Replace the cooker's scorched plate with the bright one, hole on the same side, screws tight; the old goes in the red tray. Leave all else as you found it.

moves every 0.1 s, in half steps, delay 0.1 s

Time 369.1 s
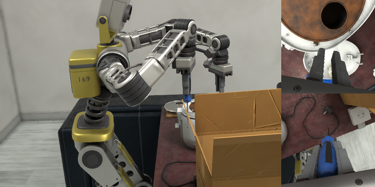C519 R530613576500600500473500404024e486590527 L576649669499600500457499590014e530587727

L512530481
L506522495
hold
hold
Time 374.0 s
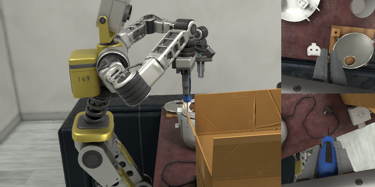C519 R530613576500600500473500404024e486590527 L561649734500600500402500517005e500587771

L481552582500490500500
L484574571502492501500
L485584562502492501500
L486584558500492500500
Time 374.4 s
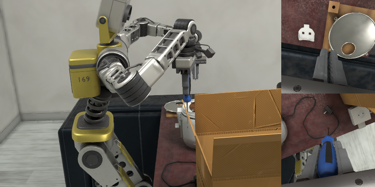C519 R530613576500600500473500404024e486590527 L557659752500600500401500511005e491592777

L487582557500492500500
L488572545500494500500
L493560529501496498500
L497550516e504508499
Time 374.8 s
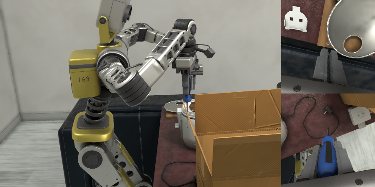C519 R530613576500600500473500404024e486590527 L554677763499600500400499505005e488598778

L498540506
L500522500500500500500
L500508500
hold
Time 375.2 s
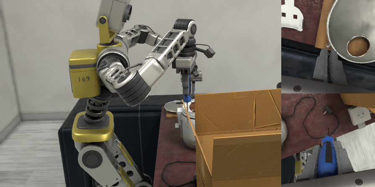C519 R530613576500600500473500404024e486590527 L553685765500600500400500504005e489600778

hold
L501516498
L499532497
L499534497
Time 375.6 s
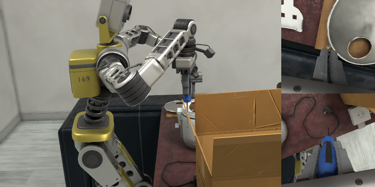C519 R530613576500600500473500404024e486590527 L554688765500600500400500504005e490600777

L500524500
hold
L500502500
hold
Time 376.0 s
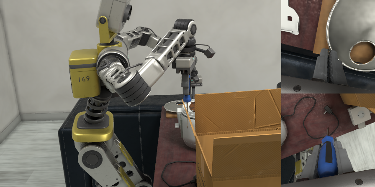C519 R530613576500600500473500404024e486590527 L553692765500600500400500504005e491602776

L500500500
hold
L500504500
L500506500
L500506500
L500504500
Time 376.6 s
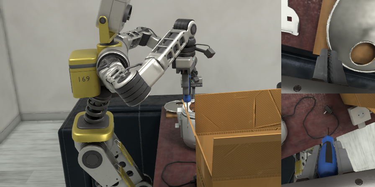C519 R530613576500600500473500404024e486590527 L554693765500600500400500504005e492603776

L500504500
L500504500
hold
hold
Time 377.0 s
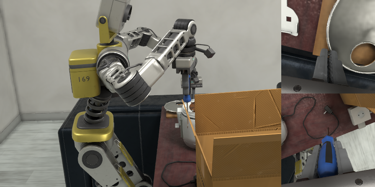C519 R530613576500600500473500404024e486590527 L554693765500600500400500504005e492603776

hold
L500500500500500500510
L500500500500500500509
hold
hold
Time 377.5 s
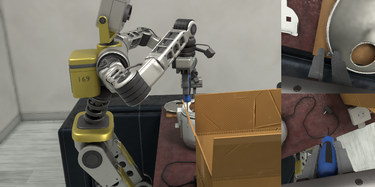C519 R530613576500600500473500404024e486590527 L554694765500600500400500504014e492603776

hold
hold
L500472500
L501442498
L502418486500496500500
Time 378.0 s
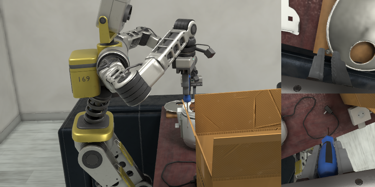C519 R530613576500600500473500404024e486590527 L554689765500600500400500504014e491602777

L505408470500492500500e488468505
L508406454500488500500e498466499
L510410442500486500500e510470495
L511414438499486502500e511474493
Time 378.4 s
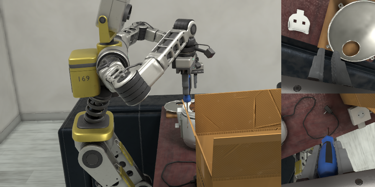C519 R530613576500600500473500404024e486590527 L555668756500600500400500496014e489594778

L511412438499486502500e521468488
L511420432499486502500
L514432421500484500500
L515460411500484500500
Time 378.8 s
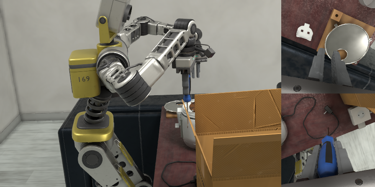C519 R530613576500600500473500404024e486590527 L558651741500600500401500485014e494588774

L519482399500486500500
L518496395500486500500e560482454
L519498393498484499500e563482446
L518500395498484499500e559488445
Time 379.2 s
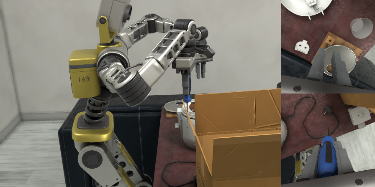C519 R530613576500600500473500404024e486590527 L561648722500600501403500475014e504585768

L518502395498486499500e559492439
L518500395500486500500e557492432
L518500395500486500500e555494425
L518500395500486500500e550496421
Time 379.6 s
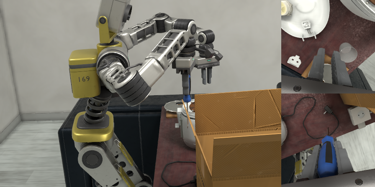C519 R530613576500600500473500404024e486590527 L566648696500600501407500463014e520582750

L518500395498486499500e544496419
L519500393498486499500
L519500393500484500500
L518500395500484500500
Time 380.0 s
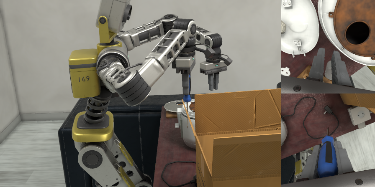C519 R530613576500600500473500404024e486590527 L569648675500600500411500455014e527582736

L520500395498486499500
L518500395498486499500e515508398
L518500397501486498500e506508393
L516502409501486498500e500512399
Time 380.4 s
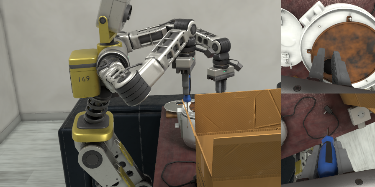C519 R530613576500600500473500404024e486590527 L573648652499600500417499445014e532585714

L513510424500488500500
L510522453
L505530476
L502522494499500497500
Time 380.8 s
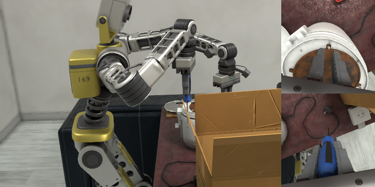C519 R530613576500600500473500404024e486590527 L576651639499600501421500439014e531589695

hold
L502500501
hold
hold
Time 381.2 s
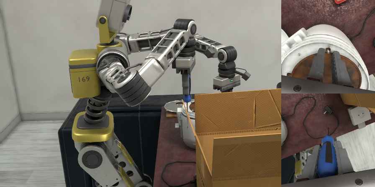C519 R530613576500600500473500404024e486590527 L576653638500600500421500439014e532590695

L497508501
L497514501
L498516499
L498512499
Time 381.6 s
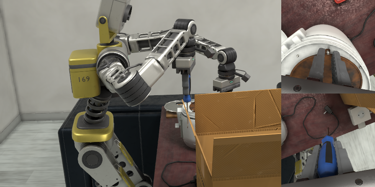C519 R530613576500600500473500404024e486590527 L576656638500600500421500439014e532591695

L500506500
hold
hold
hold
L500500500500500500497
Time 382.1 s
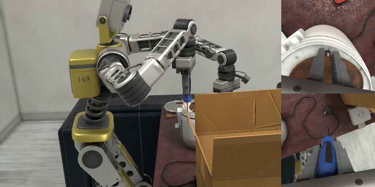C519 R530613576500600500473500404024e486590527 L576656638500600500421500439014e532592695

hold
L500500500500500500497
hold
L500500500500500500497
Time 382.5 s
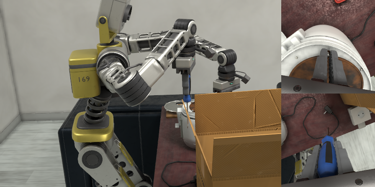C519 R530613576500600500473500404024e486590527 L576656638500600500421500439006e532592695

hold
hold
hold
L498500499500456500500
L498500499500412500507e499490497
